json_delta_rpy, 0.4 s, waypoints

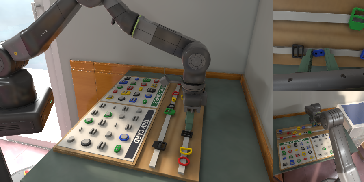R 685 -282 30, 0 0 -100, 31 95 0, 27. Camera 430 -854 439, 13 89 -43, 99 -15 -2

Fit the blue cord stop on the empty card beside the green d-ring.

{"arm": {"position": {"x": -4.7, "y": 3.4, "z": 16.4}, "rotation": {"roll": -0.1, "pitch": -0.1, "yaw": 0.0}, "grip": 0.18}}
